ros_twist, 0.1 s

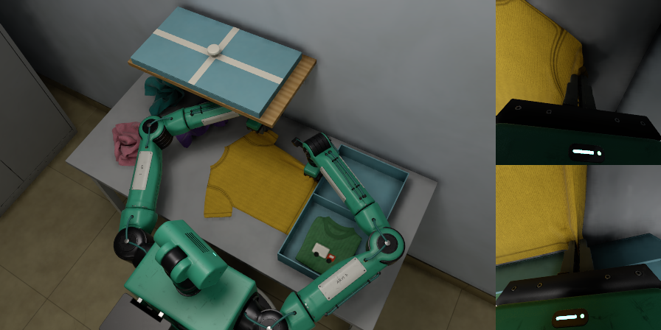R 637 -114 38, 7 -3 -100, 100 -2 8, 5. L 702 158 54, 9 1 -100, 100 0 9, 3. Base. Camera -96 -393 1452, 39 32 -86, 52 -85 -8

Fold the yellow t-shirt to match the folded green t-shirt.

right_twist: {linear: {x: -0.017, y: 0.006, z: 0.028}, angular: {x: -0.08, y: -0.17, z: 0.01}}
right_gripper: {position: 0.007}
left_twist: {linear: {x: -0.082, y: -0.006, z: 0.041}, angular: {x: 0.00, y: -0.26, z: -0.01}}
left_gripper: {position: 0.000}
cmd_vel: {linear: {x: 0.000, y: 0.000}, angular: {z: 0.00}}
